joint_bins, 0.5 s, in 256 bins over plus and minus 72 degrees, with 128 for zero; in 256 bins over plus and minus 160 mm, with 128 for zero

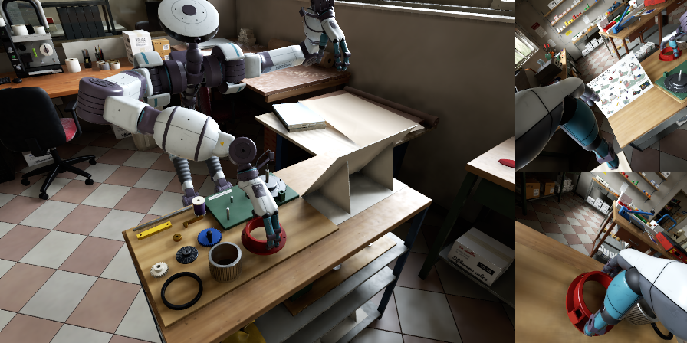R joints 134 29 -115 89 63 -58 78, 897 -79 78, 2 -1 -100, 100 -9 2, 109, tips 22 -8 153, 30 121 155, 6 121 154. L joints 124 94 -48 123 96 -96 30, 478 483 423, 0 0 -100, -100 0 0, 119, tips 21 14 152, 30 -130 154, 6 -130 154. Torso joints 393. Base. Camera 1467 -424 746, -72 41 -56, 49 87 0

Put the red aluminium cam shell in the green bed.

139 132 133 141 138 126 115 201 128 128 128 128 128 128 128 128 128 128 128 128 128 128 128 128 255 128 128 128 128 128 128 128 128 128 129 128 128 128
